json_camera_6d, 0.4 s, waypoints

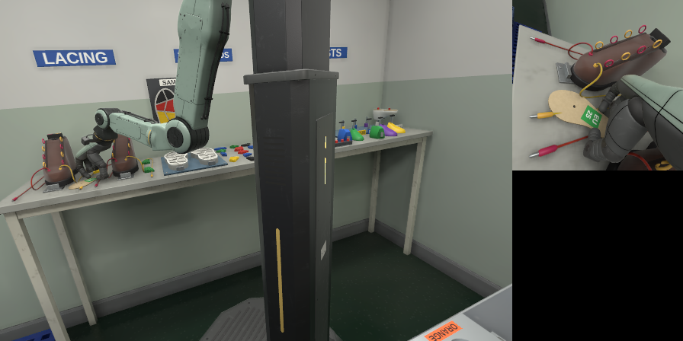R -615 35 970, 3 94 33, -94 -8 34, 22, tips 22 27 129, 22 84 131, 8 53 79, -13 50 70. Base. Camera 1111, -7 -95 -31
{"arm": {"position": [-0.615, 0.035, 0.970], "rotation": [-0.344, 0.318, -0.884, -0.938, -0.082, 0.336], "gripper": 0.022, "thumb": [0.022, 0.027, 0.129], "index": [0.022, 0.084, 0.131], "middle": [0.008, 0.053, 0.079], "ring": [-0.013, 0.050, 0.070]}, "base": [0.000, 0.000, 0.000]}

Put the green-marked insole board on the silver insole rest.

{"arm": {"position": [-0.600, 0.044, 0.932], "rotation": [-0.344, 0.318, -0.884, -0.938, -0.081, 0.336], "gripper": 0.010, "thumb": [0.022, 0.030, 0.128], "index": [0.023, 0.079, 0.129], "middle": [0.008, 0.053, 0.079], "ring": [-0.013, 0.050, 0.071]}, "base": [0.000, 0.000, 0.000]}
